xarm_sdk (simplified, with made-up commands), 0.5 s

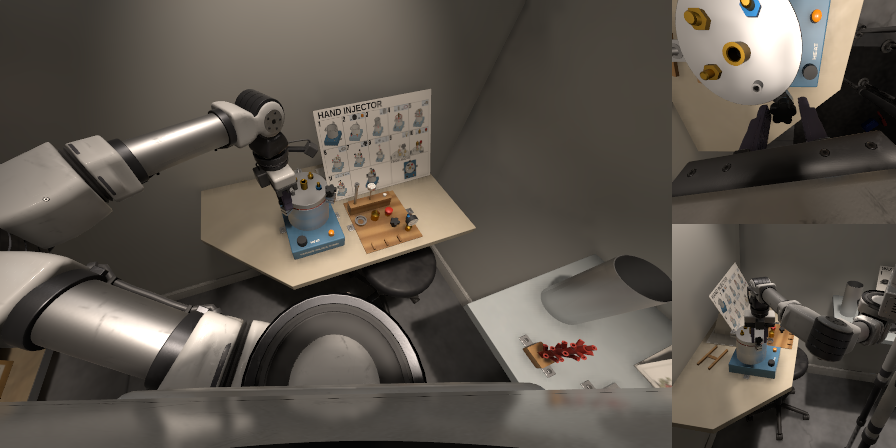R 625 124 188, 0 0 -100, -85 -52 0, 37. Base. Head -1 55. Camera 242 -1 621, 57 -1 -82, -2 -100 0
arm.set_servo_cartesian([624.6, 124.2, 187.8, -179.9, 0.0, -58.6])
arm.set_gripper_position(282)
base.move(0.0, 0.0, 0.0)
head.move(-1.0, 54.9)

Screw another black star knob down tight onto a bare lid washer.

arm.set_servo_cartesian([624.8, 124.3, 187.7, -180.0, 0.0, -58.0])
arm.set_gripper_position(0)
base.move(0.0, -0.1, 0.0)
head.move(-1.1, 54.9)
